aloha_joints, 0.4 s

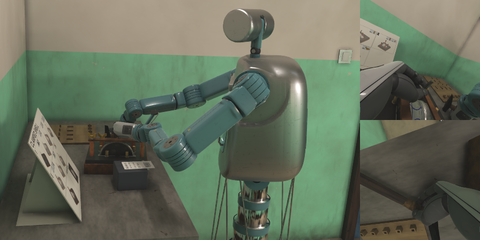R joints 62 18 -64 54 24 -68 -104, 671 -289 888, 78 -54 -32, -24 21 -95, 12, tips 16 37 122, 21 63 125, 4 64 124. L joints 51 29 -74 101 -23 -38 149, 559 -18 1005, 38 -86 -34, -93 -36 -13, 2, tips 16 -39 124, 23 -56 126, 4 -57 126. Torso joints 356. Base. Camera 41 1708 1535, 15 -95 -26, -98 -17 6
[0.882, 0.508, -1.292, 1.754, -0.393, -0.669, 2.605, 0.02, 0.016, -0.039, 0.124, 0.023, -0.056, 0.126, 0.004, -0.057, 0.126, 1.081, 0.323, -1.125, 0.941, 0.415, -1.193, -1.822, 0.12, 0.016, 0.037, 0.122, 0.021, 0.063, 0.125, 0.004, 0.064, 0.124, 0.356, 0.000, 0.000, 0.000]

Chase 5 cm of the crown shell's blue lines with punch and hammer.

[0.880, 0.509, -1.291, 1.754, -0.395, -0.669, 2.606, 0.00, 0.018, -0.060, 0.115, 0.021, -0.043, 0.121, 0.004, -0.049, 0.122, 1.088, 0.343, -1.116, 0.983, 0.433, -1.219, -1.837, 0.00, 0.020, 0.061, 0.111, 0.020, 0.043, 0.117, 0.004, 0.054, 0.121, 0.356, 0.000, 0.000, 0.000]
